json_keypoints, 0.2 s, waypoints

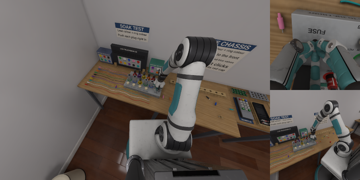R 525 -53 82, 1 0 -100, 93 37 1, 2, tips 0 -9 146, 8 -3 145, 5 7 145, -5 8 146, -10 -3 146. Base. Camera 12 185 857, 55 -1 -84, -2 -100 0
{"arm": {"points": [523.8, -53.4, 201.6, 514.5, -56.9, 81.5, 535.0, -48.8, 81.7], "thumb": [0.0, -8.9, 146.2], "index": [7.8, -2.9, 145.4], "middle": [5.3, 6.8, 145.4], "ring": [-4.9, 8.3, 146.2], "little": [-10.0, -2.9, 146.0]}, "base": [0.0, 0.0, 0.000]}

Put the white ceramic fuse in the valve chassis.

{"arm": {"points": [523.8, -53.6, 201.6, 513.9, -57.5, 81.5, 536.1, -48.5, 81.8], "thumb": [0.0, -9.9, 146.2], "index": [9.0, -2.9, 145.4], "middle": [5.4, 7.8, 145.4], "ring": [-5.0, 9.3, 146.2], "little": [-11.1, -3.0, 146.0]}, "base": [0.0, -0.1, 0.000]}
